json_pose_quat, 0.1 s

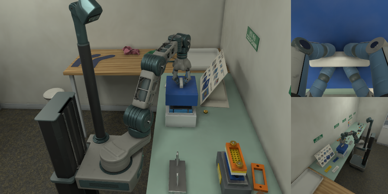R 365 516 1100, 0 0 -100, 70 72 0, 27, tips 0 -23 156, 23 0 157, 0 23 157, -23 0 157. Base. Camera 344 -796 1789, -13 85 -52, 99 12 -5
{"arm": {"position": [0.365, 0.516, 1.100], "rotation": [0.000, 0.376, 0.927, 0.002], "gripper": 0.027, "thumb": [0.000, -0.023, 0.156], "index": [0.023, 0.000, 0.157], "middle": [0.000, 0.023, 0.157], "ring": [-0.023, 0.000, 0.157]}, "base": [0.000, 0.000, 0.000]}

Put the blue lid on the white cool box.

{"arm": {"position": [0.364, 0.515, 1.086], "rotation": [0.001, 0.375, 0.927, 0.004], "gripper": 0.012, "thumb": [0.000, -0.003, 0.145], "index": [-0.006, 0.000, 0.140], "middle": [0.000, -0.009, 0.138], "ring": [0.008, 0.000, 0.139]}}
